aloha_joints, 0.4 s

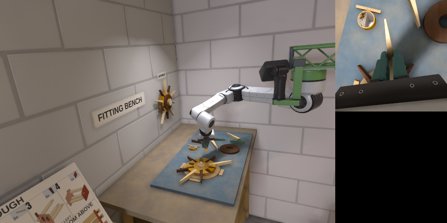R joints 29 90 -100 96 -113 100 131, 823 52 107, 22 -46 -86, -90 -44 1, 14. Torso joints 447. Base. Camera 442 1172 679, 46 -84 -28, -89 -46 -9
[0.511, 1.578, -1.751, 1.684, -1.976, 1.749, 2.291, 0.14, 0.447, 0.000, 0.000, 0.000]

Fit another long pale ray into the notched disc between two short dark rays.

[0.369, 1.496, -1.768, 1.496, -1.994, 1.754, 2.377, 0.00, 0.447, 0.000, 0.000, 0.000]
